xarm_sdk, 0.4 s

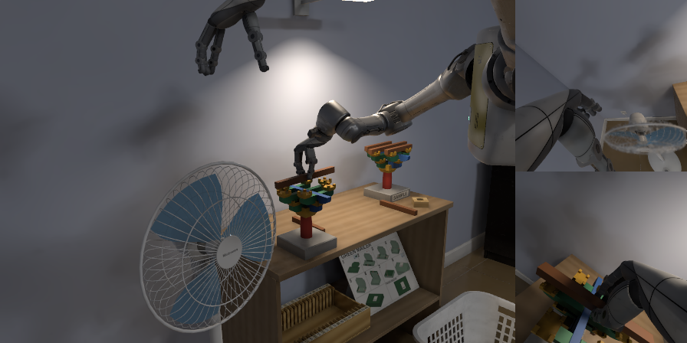R 588 -239 266, 0 0 -100, 84 -55 0, 13, tips 16 34 134, 25 63 136, 7 63 135, -11 46 60. L 600 270 629, 0 0 -100, -100 0 0, 104, tips 9 10 133, 25 -112 135, 6 -113 135, -11 -113 131. Base. Camera 272 1029 629, 35 -90 -26, -94 -35 -5
right.set_servo_cartesian([588.1, -238.8, 265.8, -179.9, -0.1, 56.8])
right.set_gripper_position(104)
right.move_thumb(15.9, 34.5, 133.9)
right.move_index(25.3, 63.1, 135.6)
right.move_middle(6.7, 63.5, 135.2)
right.move_ring(-11.2, 46.4, 60.1)
left.set_servo_cartesian([599.5, 270.3, 629.4, 179.9, 0.0, -89.9])
left.set_gripper_position(850)
left.move_thumb(8.8, 9.9, 133.1)
left.move_index(24.9, -112.5, 134.8)
left.move_middle(6.5, -112.6, 135.3)
left.move_ring(-11.3, -113.3, 131.3)
base.move(0.0, 0.0, 0.0)

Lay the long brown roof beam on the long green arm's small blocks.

right.set_servo_cartesian([588.0, -240.2, 266.0, -179.9, -0.1, 56.9])
right.set_gripper_position(3)
right.move_thumb(17.7, 55.4, 126.1)
right.move_index(23.4, 51.8, 131.5)
right.move_middle(5.8, 54.3, 130.3)
right.move_ring(-11.2, 45.9, 60.3)
left.set_servo_cartesian([599.9, 270.6, 629.1, 179.9, 0.0, -90.0])
